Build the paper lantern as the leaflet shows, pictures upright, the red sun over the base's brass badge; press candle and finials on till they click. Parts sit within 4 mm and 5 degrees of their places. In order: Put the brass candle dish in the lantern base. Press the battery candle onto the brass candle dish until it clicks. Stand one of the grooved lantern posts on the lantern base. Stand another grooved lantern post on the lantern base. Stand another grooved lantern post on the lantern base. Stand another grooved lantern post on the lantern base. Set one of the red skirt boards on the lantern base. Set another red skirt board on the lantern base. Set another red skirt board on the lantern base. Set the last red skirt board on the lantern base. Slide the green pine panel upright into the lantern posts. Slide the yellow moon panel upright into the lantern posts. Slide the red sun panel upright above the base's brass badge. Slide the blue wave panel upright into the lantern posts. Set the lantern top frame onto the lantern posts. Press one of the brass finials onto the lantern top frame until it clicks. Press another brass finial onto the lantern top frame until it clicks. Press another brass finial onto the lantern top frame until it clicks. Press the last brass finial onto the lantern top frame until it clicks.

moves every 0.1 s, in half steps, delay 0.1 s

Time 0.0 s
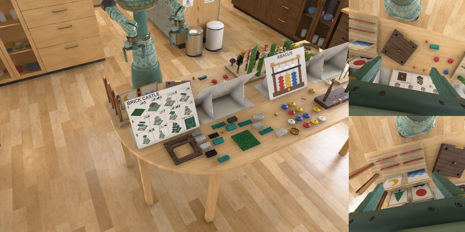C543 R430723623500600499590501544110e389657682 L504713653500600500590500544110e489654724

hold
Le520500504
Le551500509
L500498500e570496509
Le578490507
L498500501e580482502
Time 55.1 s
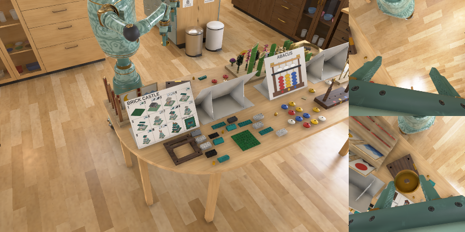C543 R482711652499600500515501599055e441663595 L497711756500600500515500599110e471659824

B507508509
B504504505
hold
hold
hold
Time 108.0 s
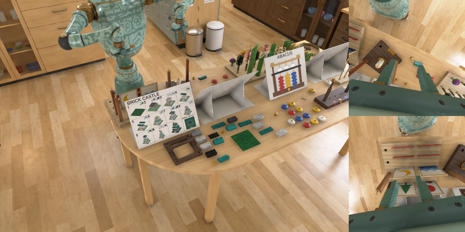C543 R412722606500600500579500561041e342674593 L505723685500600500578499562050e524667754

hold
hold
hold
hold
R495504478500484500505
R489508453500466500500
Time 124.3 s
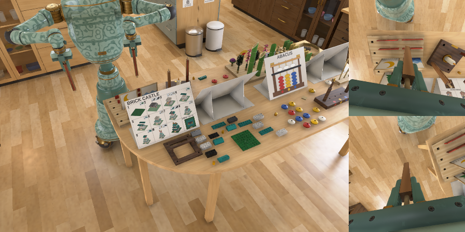C543 R333720589500600500597500525020e266671609 L432720628500600500597500525019e493665671

B492540499
B491544500
B491546500
B491549500
B490551500
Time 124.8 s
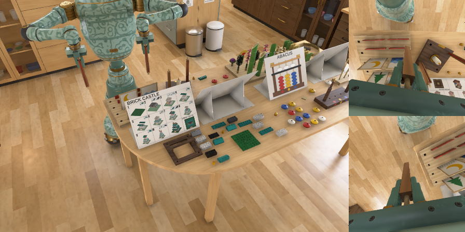C543 R354720600500600500597500524020e288671619 L453720638500600500597500525019e515665681

B490552499
B490553499
B490552500
B490551500
B490551500
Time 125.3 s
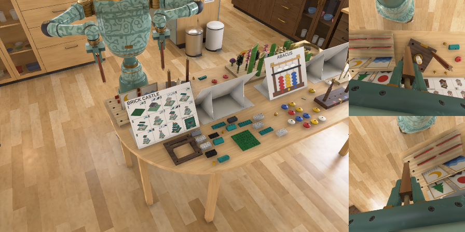C543 R380720612500600500597500524020e313671632 L479720650500600500597500525019e541665693

B491547500
B491544500
B492541499
B493538499
B493534500
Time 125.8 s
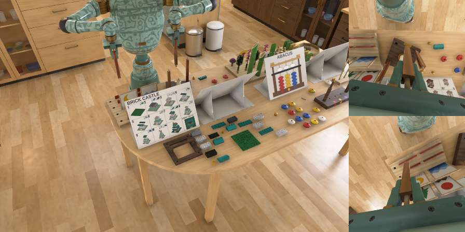C543 R402720623500600500597500524020e335671642 L501720661500600500597500525019e562665703

B494528500
B496522500
B497517500
B498511500
B499505500
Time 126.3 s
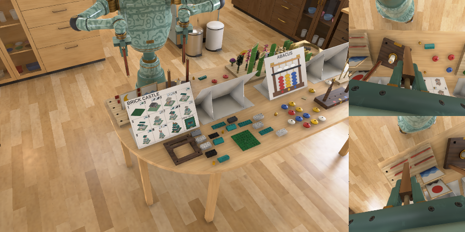C543 R414720628500600500597500524020e345671647 L513720666500600500597500525019e572665708

hold
hold
hold
hold
L501470502500512500500
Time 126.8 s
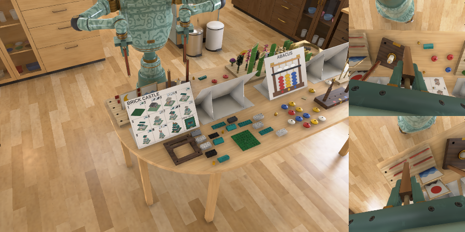C543 R414720628500600500597500524020e345671647 L514720666500600500597500525019e573665708

L500440500500524500500
L500416500500532500500
L501404496500538500500
L503404476500544500500
L504416455502550499500
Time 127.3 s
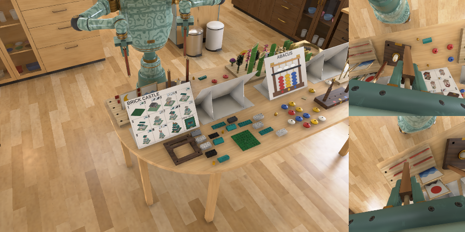C543 R414720628500600500597500524020e345671647 L514701665499600499600501498019e571654707

L506440427502550499500
L508470407499546498500e465504442
L508490399497542499500e464520438
L509498396498540501500e458522440
L510504398498540501500e454526441
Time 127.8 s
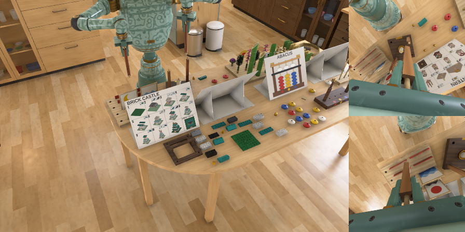C543 R414720628500600500597500524020e345671647 L516690643499600501590501456019e562654693

L510512400497542499500e447532439
L508538412497546499500e449550445
L506564427496548499500e458572459
L505586456496546499500e474586479
L503600482497542499500e486592496
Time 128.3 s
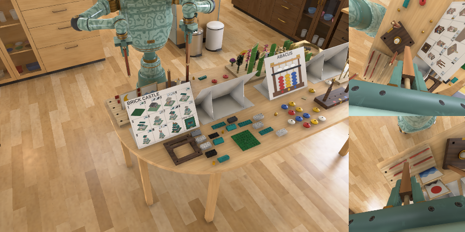C543 R414720628500600500597500524020e345671647 L518699620499600501564501423019e550669681

L501606497497540499500
L500604500498538501500
L501606502500538500500
L501604502500538500500
L499604503499538498500
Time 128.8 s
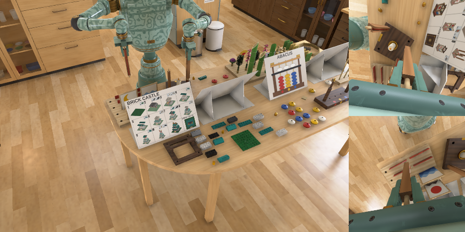C543 R414720628500600500597500524020e345671647 L518727619499600501531501405019e546691684

L499598503497534499500
L499576503498528501500
L501556502500520500500
L501530502499510498500e487522506
hold
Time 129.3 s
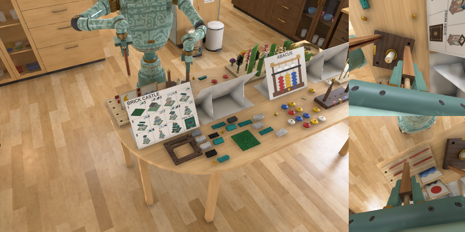C543 R414720628500600500597500524020e345671647 L518748619500600501505501400019e542703687

hold
L500500500500500500500
L500500500
hold
hold
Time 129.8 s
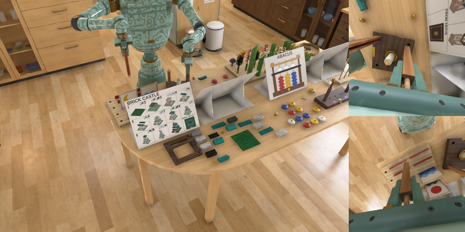C543 R414720628500600500597500524020e345671647 L518749619500600500505500400019e541703687

L503500501498498501500
L506502498
L508504498498498501500
L508504498
L508504499
